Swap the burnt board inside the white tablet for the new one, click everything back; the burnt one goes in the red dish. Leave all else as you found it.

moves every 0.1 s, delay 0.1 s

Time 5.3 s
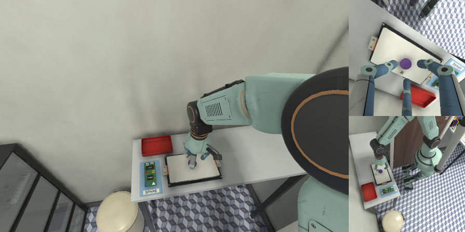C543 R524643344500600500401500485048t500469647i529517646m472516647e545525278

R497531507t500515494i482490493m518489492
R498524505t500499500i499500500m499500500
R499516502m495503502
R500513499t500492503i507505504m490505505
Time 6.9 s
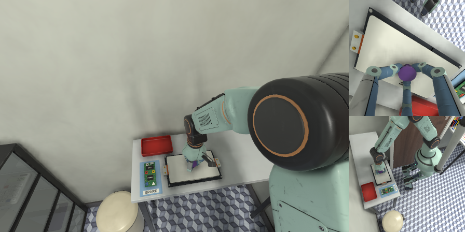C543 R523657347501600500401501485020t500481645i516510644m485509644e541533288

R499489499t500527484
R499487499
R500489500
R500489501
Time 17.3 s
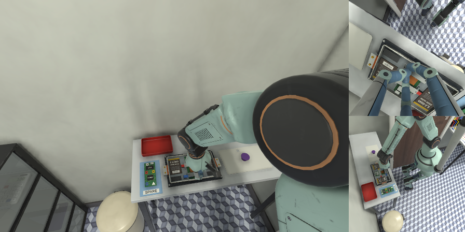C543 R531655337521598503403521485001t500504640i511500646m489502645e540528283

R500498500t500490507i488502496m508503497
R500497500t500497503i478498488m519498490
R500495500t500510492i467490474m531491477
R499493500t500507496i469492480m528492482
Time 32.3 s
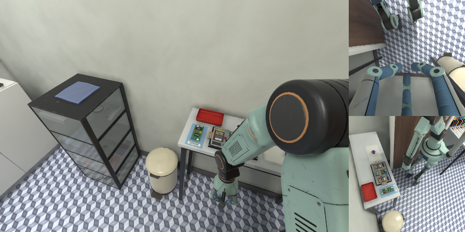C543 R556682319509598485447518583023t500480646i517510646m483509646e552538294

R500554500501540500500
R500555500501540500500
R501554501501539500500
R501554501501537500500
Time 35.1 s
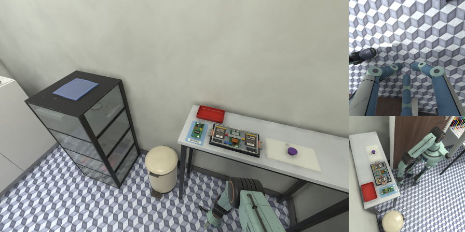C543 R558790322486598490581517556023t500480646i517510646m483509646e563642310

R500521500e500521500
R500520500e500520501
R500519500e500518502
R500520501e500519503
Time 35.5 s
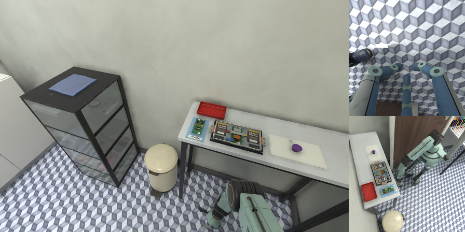C543 R558791320486598490581517556023t500480646i517510646m483509646e563644308

R500520501e501519504
R500520500e501520505
R500519501e501518505
R500517501e501516507
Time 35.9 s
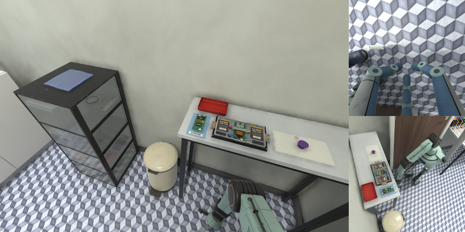C543 R558790318486599490581517556023t500480646i517510646m483509646e563643307

R500511501e501509509
R500503501
hold
hold
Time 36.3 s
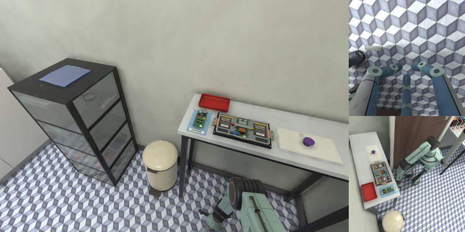C543 R558787316486599490581517556023t500480646i517510646m483509646e563640308

hold
hold
R492503489500495501500
R485505478500490501500
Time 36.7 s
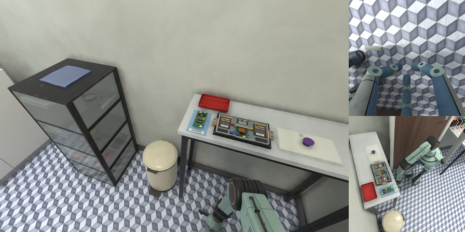C543 R557788316486598490581517556023t500480646i517510646m483509646e563640307

R484506475500487501500
R484506476500484501500
R484506477499483501500
R484506477499484501500
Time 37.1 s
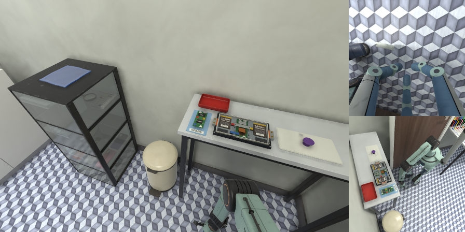C543 R550790305487598487566519573023t500480646i517510646m483509646e558642307

R484506476499484501500
R483506475499484501500
R484506476499486501500
R486505478500489500500
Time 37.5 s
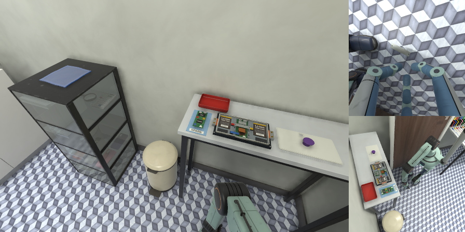C543 R542793294490598482547521586023t500480646i517510646m483509646e551644306

R491503487500494500500
hold
R500500500
hold
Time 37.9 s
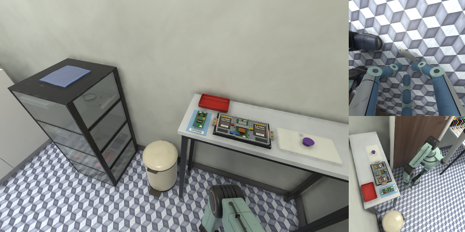C543 R539794289491598481540521589023t500480646i517510646m483509646e546646305

hold
R498500508501493502500t500493500i506504500m494504500
R496501516502485503500t500481500i516510500m484510500
R495501519502480503500t500471500i525515500m475515500
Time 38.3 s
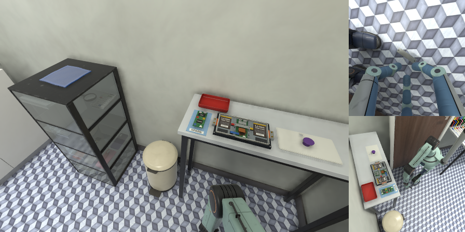C543 R539794292491598482533520592030t500476646i520511646m480511646e547646305

R496501517502476503500t500466500i531518500m469518500
R496501515502471504500t500464500i533519500m467519500
R496501512502468505500t500470500i530517499m470517499
R497501510503467506500t500482500
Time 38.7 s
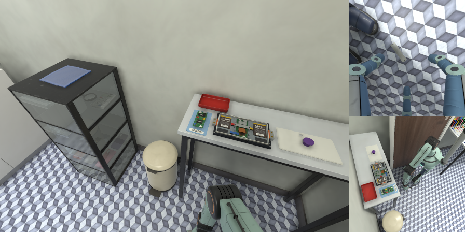C543 R537795299493598481493518598117t500433647i557533648m443533648e545646304

R497501509503466506500t500490499m491505499
R498501507503464506500i503502500
R498501505503462506500t500498500
R498502503503461506500
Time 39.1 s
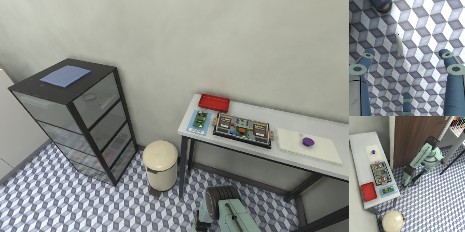C543 R536795303494598482442511580142t500418646i571541646m429541646e543647304

R499502502503462506500
R499501501502461506500
R499501500502460506500
R500501498502461506500
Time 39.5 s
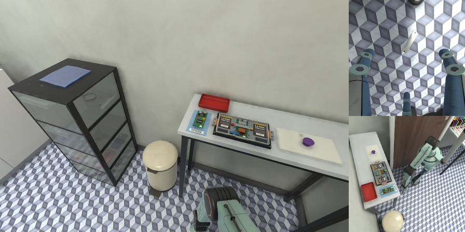C543 R535796304496598482406502533142t500418647i571541647m429541646e542648303

R500501497502461506500
R500501497502461506500
R500501496502463505500
R500501495502464505500
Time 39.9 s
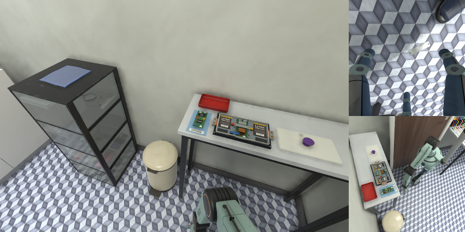C543 R535796302497599483404493474142t500418647i571541647m429541646e541648303

R501501494501466505500
R501501493501467505500
R501501493501470504500
R501501493501472503500
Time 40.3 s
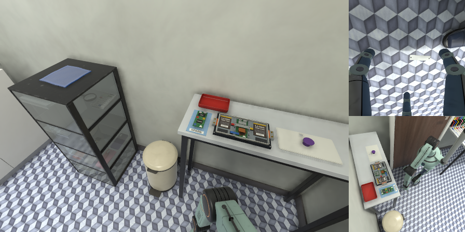C543 R536797300499599484430488429142t500418647i571541647m429541646e541648303

R501500492500475503500
R501500494500481503500
hold
R501500499500498500500
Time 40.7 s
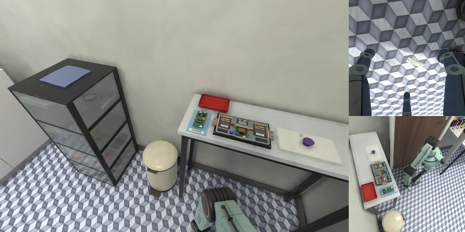C543 R536797297500599485458486411142t500418647i571541647m429541646e540648303

hold
hold
hold
R500513496
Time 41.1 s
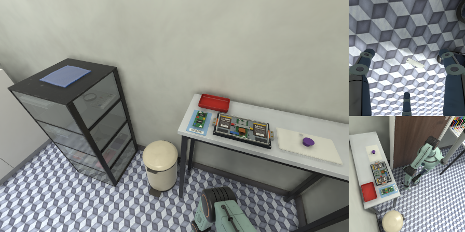C543 R536797297500599485458486410142t500418647i571541647m429541646e540648303

R501524492
R501524492500499500500
R501520494
R501511496
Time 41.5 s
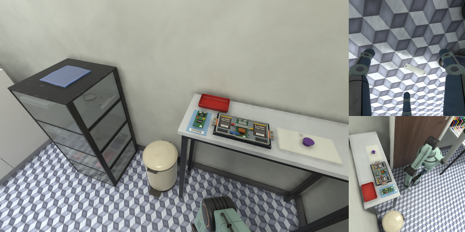C543 R536806294500599484459486410142t500418647i571541647m429541646e540656298

hold
hold
hold
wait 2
R500501501
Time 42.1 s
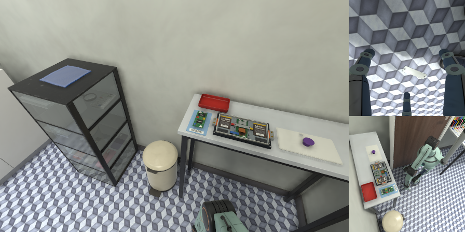C543 R537807293500599484459486410142t500418647i571541647m429541646e541659296

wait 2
R500500500
hold
Rt500506500i495497500m506497500
Rt500512500i490494500m511494500
R500499499501500501500t500511500i490494500m510494500
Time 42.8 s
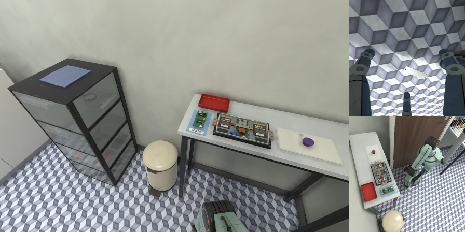C543 R537807293500599485459486410142t500420647i569540647m431540647e541659296

Rt500509500i491495500m510494500
Rt500506500i491494500m510494500
Rt500505500i491494500m510494500
Rt500505500i491495500m510494500
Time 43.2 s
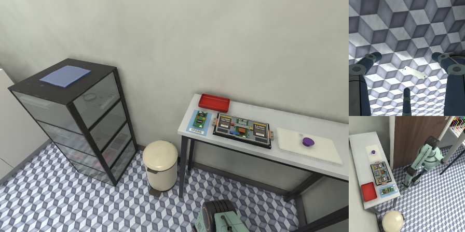C543 R537807293499599485459486410114t500433647i556533647m445532647e541659296

Rt500507500i491495500m510494500
Rt500508500i490495500m510494500
Rt500509500i490494500m510494500
Rt500509500i490494500m510494500
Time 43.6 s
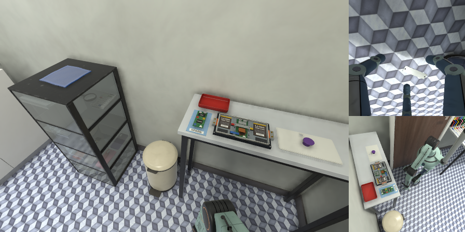C543 R537807293499599485459486410091t500441647i545526647m457525647e541659296

Rt500508500i490494500m511494500
Rt500508500i489494500m511494500
Rt500511500i489494500m511494500
Rt500512499i489493499m511494499
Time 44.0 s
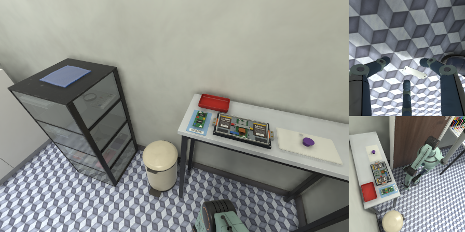C543 R537807293499599485459486410064t500452647i533519647m470517647e541659296

Rt500513499i489493499m510494499
Rt500513500i490494500m505497500
Rt500512500i495497500m504498500
Rt500512500i495497500
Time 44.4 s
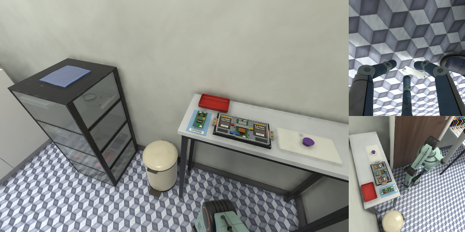C543 R537807293499599485459486410037t500468647i522513647m481511646e541658296

Rt500502499i494497498m505497499
Rt500504498i488493496m508495497
Rt500505500i495497499m503498500
Rt500503501i497498501m502499501
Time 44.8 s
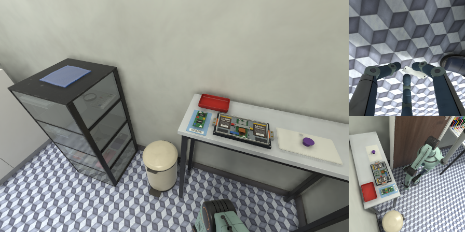C543 R537807293499599485459486410023t500477646i516510646m486508645e541658296

Rt500503501i499499502m501499502
Rt500504500i498499501m503498501
Rt500505500i497498501m504498500
Rt500505500i496498500m500500499
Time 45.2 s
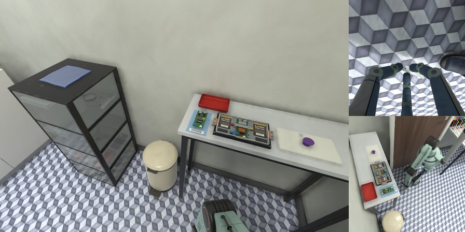C543 R537807293499599485459486410015t500482647i513507646m488507647e541658297

Rt500505500i501500500m500500499
Rt500505500i501500500
Rt500501499i497498499m503499499
Rt500503498i492495497m507496497
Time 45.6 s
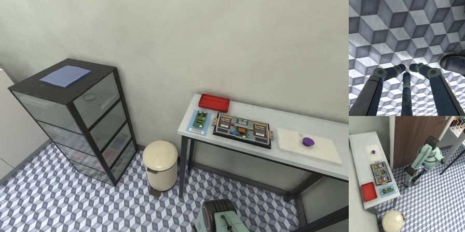C543 R537807293499599485459486410010t500488647i513508646m488506646e541658297

Rt500504497i491495496m508496496
Ri490495496m509496496
Ri491495496
Rm509497496
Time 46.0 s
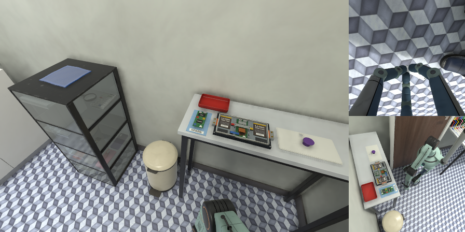C543 R537807293499599485459486410006t500492644i512506646m489504646e541658297

hold
hold
R500500501
R500499501
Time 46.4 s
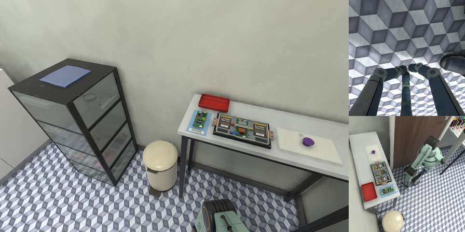C543 R537807293499599485459486410006t500492644i512506646m489504646e541658297

R500498500t500502499
R500496499
R500495499i491498496m509498496
R500494500
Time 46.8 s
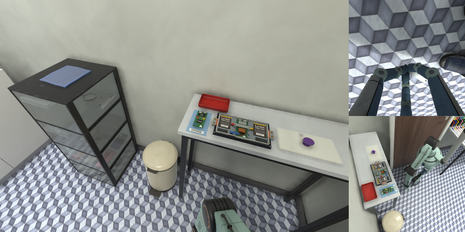C543 R537805293499599485459486410004t500492644i511503646m489503646e541657297

hold
Rt500501500
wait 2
Rt500502500
R500499500
R500495500t500502499e499495499
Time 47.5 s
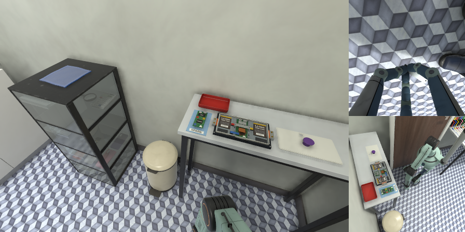C543 R537804293499599485459486410003t500493644i511503646m489503646e541655298

R500488501i490498496m510498496e500489497
R500482501t500498500i494500498m506500498e500482495
R500477500t500498501e499477497
R500476500t500501500i492499497m508499497e499476499
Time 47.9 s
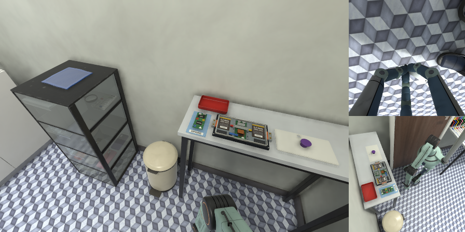C543 R537804295499599485459486410003t500493644i511503646m489503646e541655299

R500478501t500503499i490497495m510497495e499478498
R500481500e500481496
R500480500e499480497
R500481500e499481498
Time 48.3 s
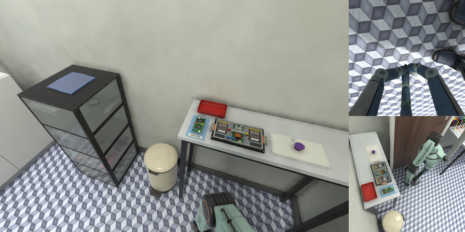C543 R537803298499599485459486410003t500493644i511503646m489503647e541655301

R500508500e501509493
Re500517501
hold
hold
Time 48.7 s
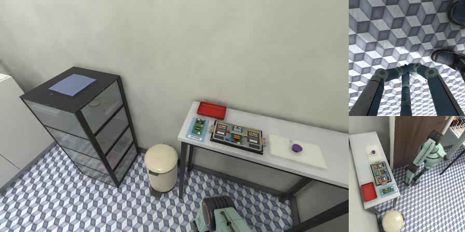C543 R537805298499599485459486410003t500493644i511503646m489503646e541657300

hold
Rt500499501i494500498m506500498
hold
R501498501
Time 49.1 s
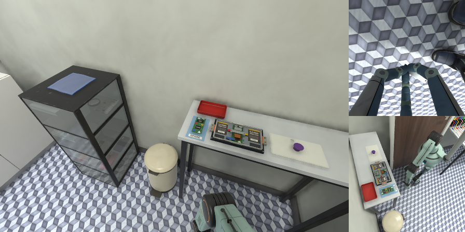C543 R537803298499599485459486410003t500493645i511503646m489503647e541655301

R504491505t500503498i490497495m510497495
R508482510m511497495
R512472515
R515465520t500499501i494499498m506499498
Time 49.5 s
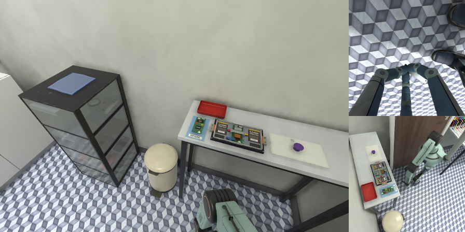C543 R539799300499599486459487410003t500494644i511503647m489503647e542651304

R517460523
R518456524
R517454523t500503498i489497495m511497495
R516453521t500504498
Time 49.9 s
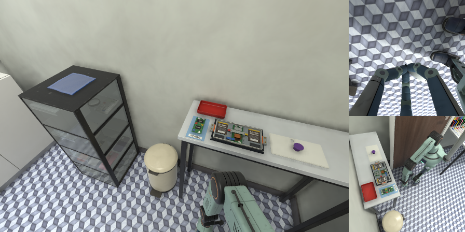C543 R546782310499599486459487410004t500492645i511503647m489503647e548633313

R513452516
R511448513t500499500i493499497m507499497
R509448509
R507447506
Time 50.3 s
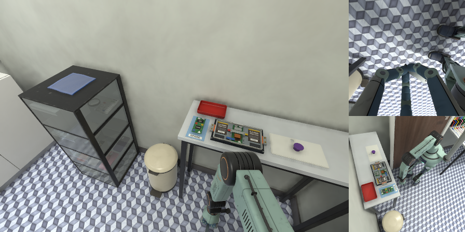C543 R552760317499599486459487410003t500494645i511503647m489503647e553611318

R504447502t500502500i491498496m509498496
R502447499t500504499i489497495m511497495
R501447498
R502446498t500499500i493499497m507499497
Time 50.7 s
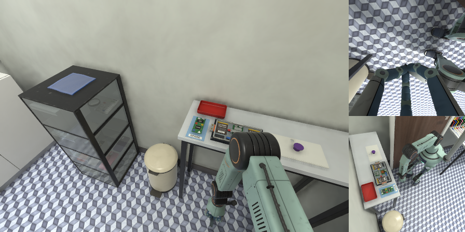C543 R554736318499599486459487410003t500494645i511503647m489503647e555588317

R502446498t500499500
R501447499
R501447499t500502499i491498496m509498496
R502446498t500504498i489497494m512497494
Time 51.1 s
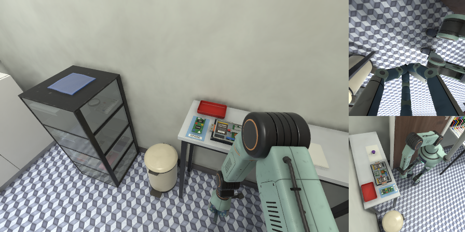C543 R555712318499599486459487410003t500493645i511503647m489503647e555565310

R503446498500503500500
R502448499501507500500t500500501i493499497m507499497
R502447499501508499500
R503447499502509499500
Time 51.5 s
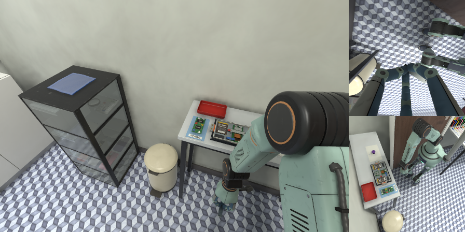C543 R556688317499599488454488412002t500494645i511503647m489503647e556543297

R503447499502510499500
R503446499502512499500
R503446499502513498500
R503446500503513498500
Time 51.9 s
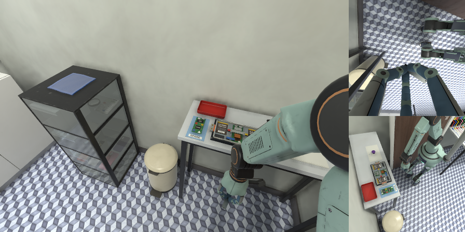C543 R557664316499600492441492420003t500493646i511503647m489503647e556526279

R505447503503513498500
R509449509502513498500
R516456519502514498500
R522464529503514497500
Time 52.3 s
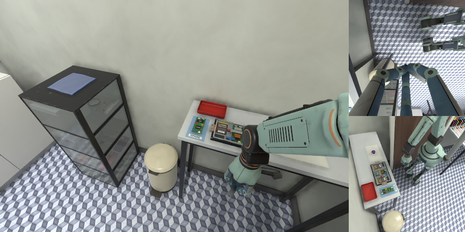C543 R560641318500600497426498433003t500493646i511503647m489503647e556515260

R526478537502514497500
R528489542502514497500
R530497545503514497500
R530500545503513497500
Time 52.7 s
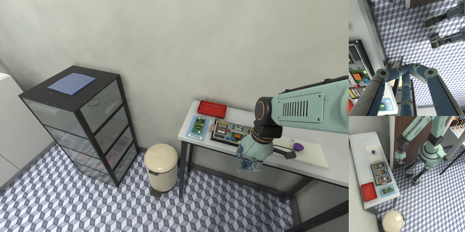C543 R571629333504600500413503451003t500493646i511503647m489503647e558517263

R530501546502512496500t500500499
R530502546502512496500
R530502545502511497500
R530502545502511497500
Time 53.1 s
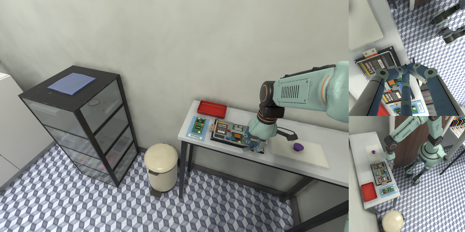C543 R584629353509600501406509468003t500493645i511503647m489503647e562525277

R528502542502509497500t500504499i489497495m511497495
R526502539502507497500m512497494
R521501532502505498500t500500501i493499497m507499497
R515501523501503499500t500499500
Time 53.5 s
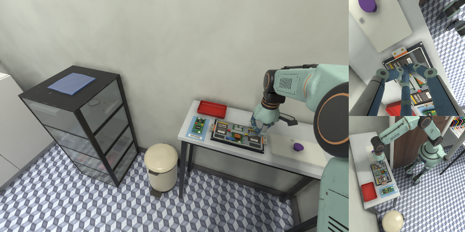C543 R597630371513599501402513482002t500494645i511503647m490503647e568538291

R507501511
R502501503
hold
hold
